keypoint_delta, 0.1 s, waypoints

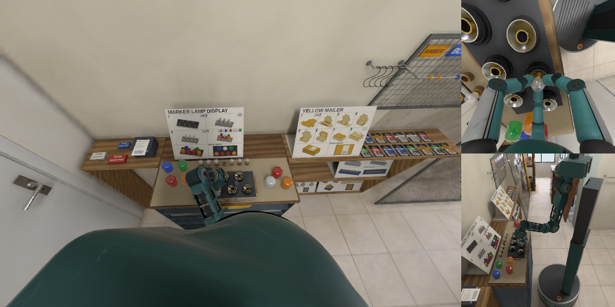R -69 727 294, -1 100 1, -72 0 -70, 18, tips 0 -18 151, 15 9 151, -15 9 151. Base. Head 25 55. Camera 801, 0 82 57, 100 0 0

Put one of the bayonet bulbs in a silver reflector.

R499503501495500485510500512t500513493i485491491m516490491 B500500500 E500500
